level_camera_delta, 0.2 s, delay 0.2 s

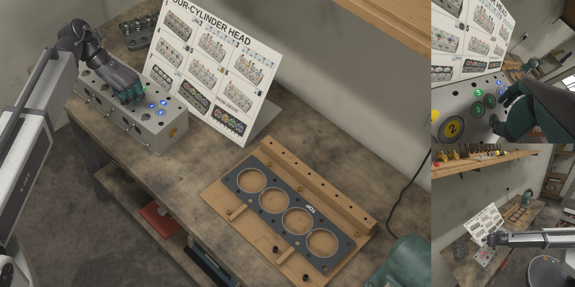R -243 1144 977, 4 99 -12, 94 -8 -33, 33, tips 15 24 122, 24 72 123, 6 71 123, -9 32 78, -18 32 70. Base. Camera 1274, 0 81 58, 100 0 0

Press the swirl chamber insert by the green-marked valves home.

R501503499500500499501t500499500i500499501m500500500r500500499l500501501
